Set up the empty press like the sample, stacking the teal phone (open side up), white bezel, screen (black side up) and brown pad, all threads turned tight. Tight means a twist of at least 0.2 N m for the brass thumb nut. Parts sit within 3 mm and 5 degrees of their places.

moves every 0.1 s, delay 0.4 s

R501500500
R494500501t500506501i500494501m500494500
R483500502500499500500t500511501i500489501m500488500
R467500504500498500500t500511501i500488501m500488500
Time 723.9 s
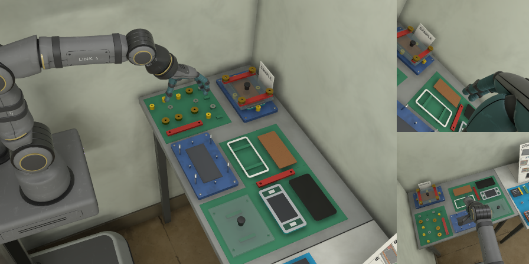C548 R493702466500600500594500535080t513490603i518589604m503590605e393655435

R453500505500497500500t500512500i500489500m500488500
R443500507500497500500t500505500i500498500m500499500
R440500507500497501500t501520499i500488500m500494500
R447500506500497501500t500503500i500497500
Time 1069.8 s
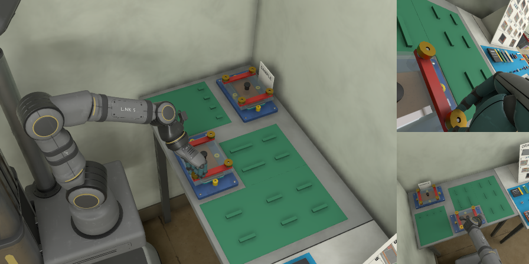C548 R499762447500600500577500436008t508524603i514554605m505537554e413683429

R499499499500506501500
R499499499500506500500t515536480
R499500499500506500500
R499500499500506500500
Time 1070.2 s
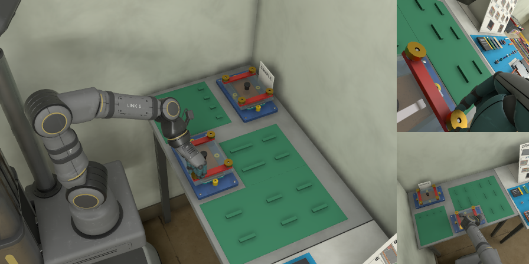C548 R499762447501600500566499425008t506524603i514553605m505538553e417682430

R499499499500506501500t516536480
R499499499500506501500
R499499499500507501500
R499500499500507500500t517537480
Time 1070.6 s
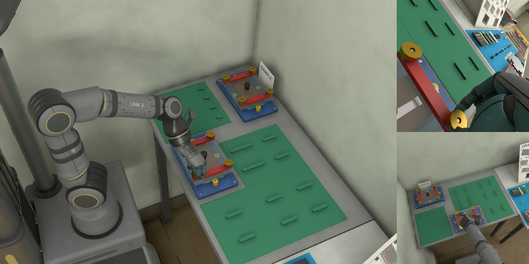C548 R499762447500600500561499421008t506524603i514553605m505538553e419682430

R499500499500506500500
R499499499501506500500
R500499500501506500500
R500500500500506500500
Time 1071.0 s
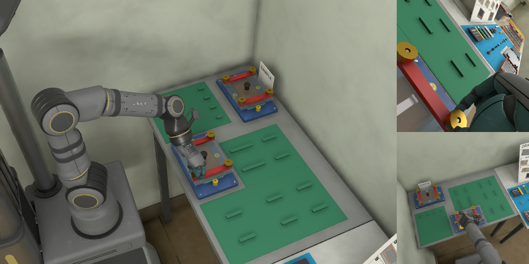C548 R499762446500600500556500417009t507524603i514553605m505538553e421682430

R500500500500506501500
R500500500500506501500t516537479i507465480
R500500500500508501500
R500499500500511500500
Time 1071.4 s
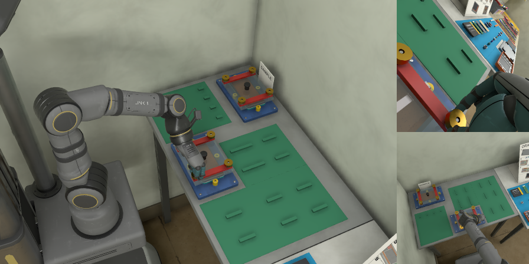C548 R499762446500600500550500413009t509524604i514553605m505538553e422682431

R501500500500500500500
hold
Ri508466481
R501500500
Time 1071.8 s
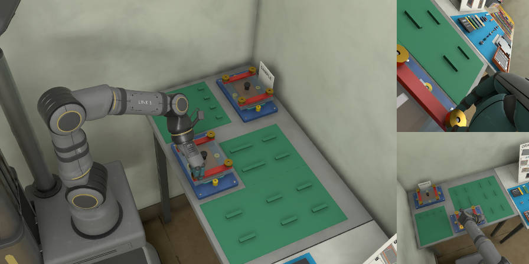C548 R499762446500600500544500410009t511523604i514554605m505538553e425682431

hold
Rt513537480i507467482
Rt508519494i503483494
Rt500499500i499500500
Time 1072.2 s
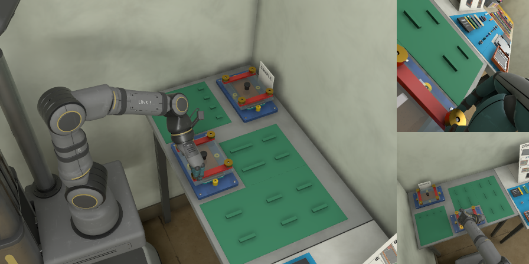C548 R499762446500600500545500411010t512523604i513554605m505538553e425682431

Ri499501500
Rt500499500i499501500
Rt501499500i500501500
Rt501497500i500503500
Rt502491500i500509500m500499504
Rt501493500i500509500m500500505
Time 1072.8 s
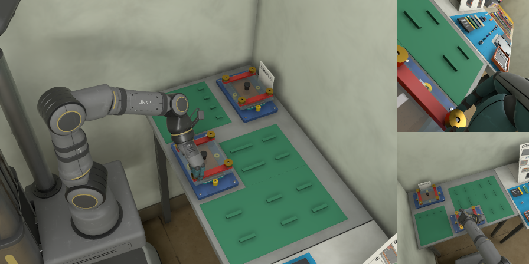C548 R499762446500600500545500410013t511521604i513556605m505538553e425682431

Rt501496500i500505500m500500505
Ri500500499m500500505
R500497500t500501500i500499500m500499504
R500494500i500499500m500499503
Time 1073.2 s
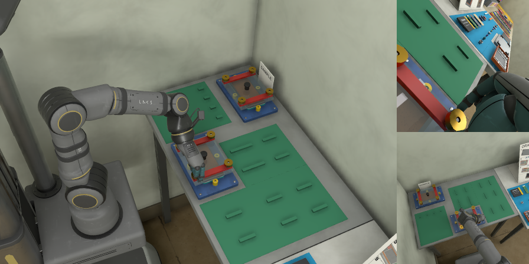C548 R499762446500600500544500410020t512516604i512562606m505537555e425682431

R501489500m500500502
R501485500
R502483504500497500500
R503482509500491500500
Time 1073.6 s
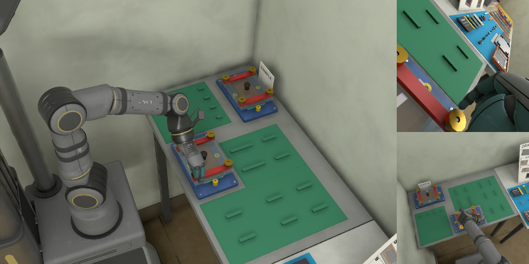C548 R499761446500600500544500410023t513514604i512564605m505536561e425682431

R506484516500484500500
R507487521500478500500
R509492525500472500500
R509496527500469500500
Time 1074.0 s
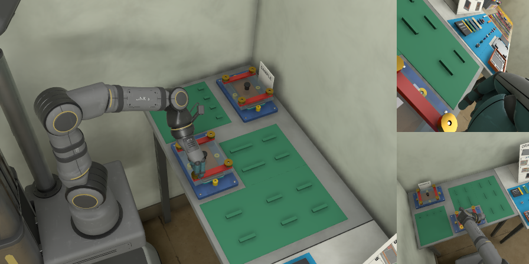C548 R499756447500600500546500411023t513515604i513564605m505537562e423682431

R509499527500466500500
R509500527500464500500
R509500528501462500500
R509499528501460500500
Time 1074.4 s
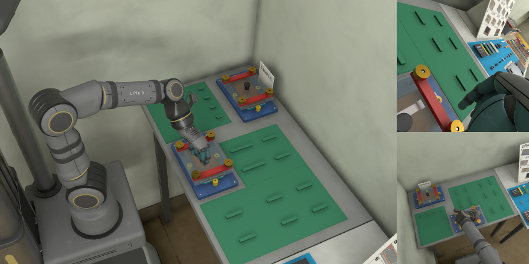C548 R502752455500600500569500428023t513515604i513564605m505537562e420682430

R509499527500459500500
R509500527500459500500
R509501527500459500500
R509502527501459500500
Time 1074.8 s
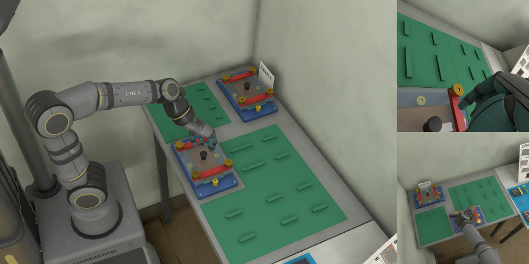C548 R504752465500600500594500465023t513515604i513564605m505537562e418682429

R509505525500459500500
R508510523500460500500
R507514519500461500500
R505517513500462500500
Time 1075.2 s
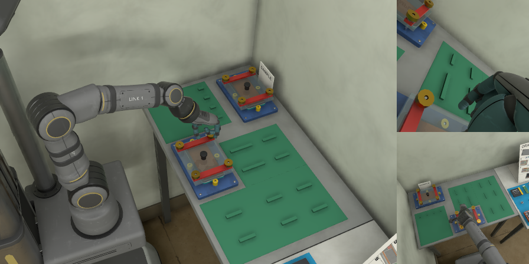C548 R507752475500600499599500516023t513515604i513564605m505537562e419682427

R503516507500464500500
R501515502500466500500
R501512501501469500500
R501508500501472500500
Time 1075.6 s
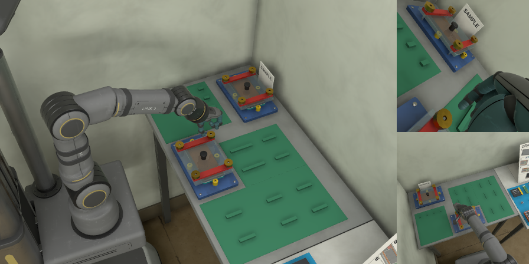C548 R510756483499600499580501560023t513515604i513564605m505537562e427681427

R501505500501479500500
hold
hold
hold
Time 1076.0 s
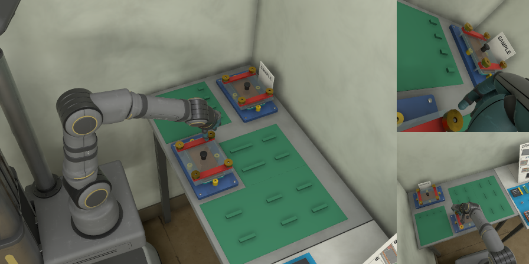C548 R510761484499600499549501587023t513515604i513564605m505537562e435682430

Ri500499500
Rt500505500i500495500
hold
R500500499i500495500
Rt500504500i500494500
hold
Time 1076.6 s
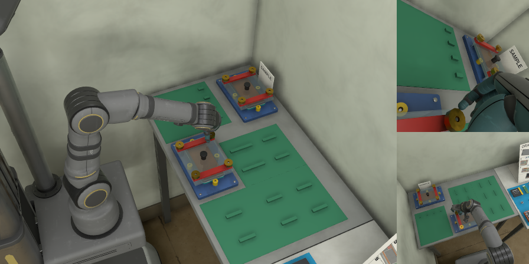C548 R510762484500600500536500593023t513515604i513563605m505537562e438682432

Rt500503500i500494500
Rt500504500i500499500
hold
Rt500501500i501496499
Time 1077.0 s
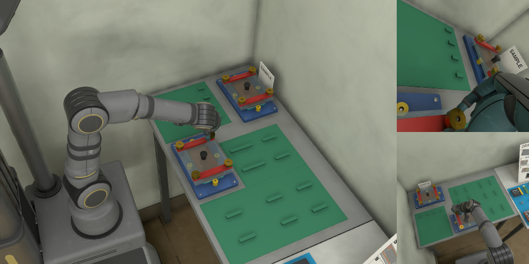C548 R510762484500600500536500593014t513520604i513557606m505537562e438682432

Rt501515495i503480493m500500499
Rt503529487i506467484m500500497
Rt505537481i508461477
Rm500500497
Rm500500497
hold
Rm500500497
R500500500500505500500
R500500500500513500500
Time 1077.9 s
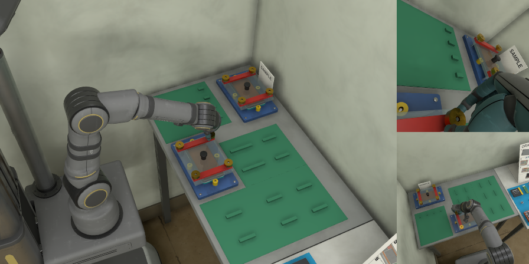C548 R510762484500600500536500593008t513524604i513554605m505537559e438682432

R500499500500518500500t504536481m500500498
R500499500500519500500
R501499499500517500500
R501499499500517500500t509536481m500501498
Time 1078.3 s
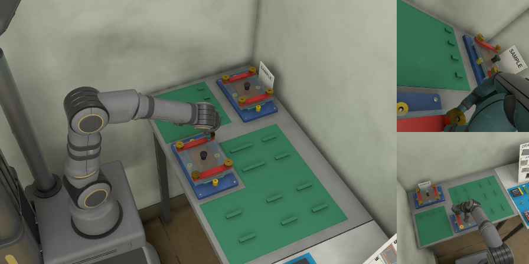C548 R510762484500600500538500593008t513524604i513554605m505537556e438682432

R501500499500516500500
R501499499500516499500
R502500499500516500500
R502499498500516500500
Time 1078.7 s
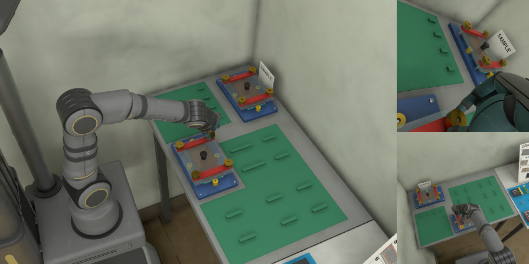C548 R510762485500600500557500582008t509525604i513554605m505537554e434682430

R502499498500517500500t515536481
R502499498499517500500
R502499497499517500500
R501500497499517500500t518536480i506465478
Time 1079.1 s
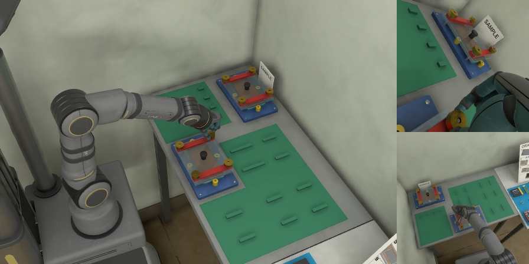C548 R510762485500600500572500570008t506525603i514553605m505538553e432682429

R501499496500515500500t520536479
R501499496500511500500
R501499496500508500500t523536479
R500499499500500500500
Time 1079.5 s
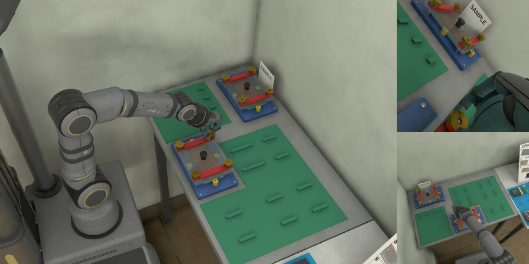C548 R510762485500600500584500554007t503525603i515552605m505538553e431682429

Rt524537479i506466479
hold
hold
R501499498
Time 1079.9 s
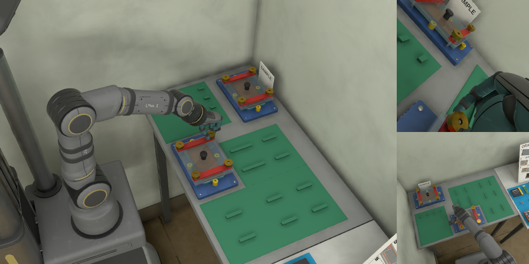C548 R510762485500600501591499542006t501526602i516551605m505538553e430682429

Rt523536481i506467480
Rt513517496i501485494
Rt500499500i500501500
hold
Rt501498500i500502500
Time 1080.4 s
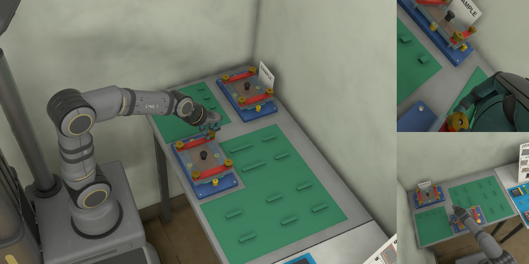C548 R510762485500600501590499545006t501525602i515551605m505538553e430681429

Ri500502500
Rt501496500i500503500
Rt507489501i499510500m500499504
Rt509491502i498513500m500500505
Rt509495502i497509500m500500505
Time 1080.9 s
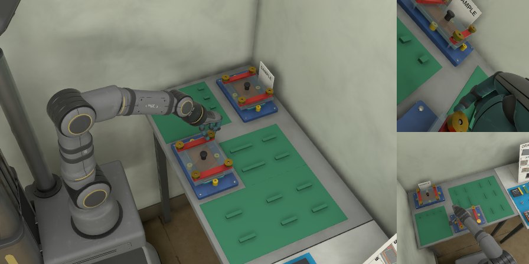C548 R510762485500600501590499544010t499523602i516554605m505538553e430681429

Rt506499501i498502500m500500505
R500497500t504501500i499498500m500500504
R500492500m500499504
R499486499500498500500
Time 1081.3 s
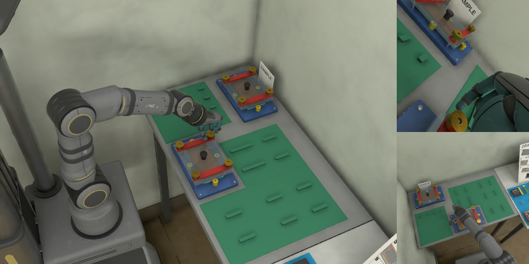C548 R510762485500600501590500544022t505515603i515563605m505537556e430681429

R498482498500494500500i500499500
R492480495500487500500
R485481492500480500500
R478485488500473500500
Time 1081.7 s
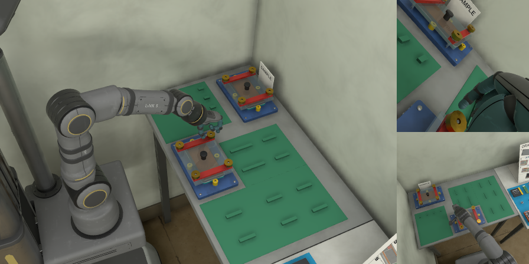C548 R510761485500600501590500544023t512515604i513565605m505537561e430681429

R474490487500468501500
R472495486500464501500
R471498485499461500500
R471502485499460500500
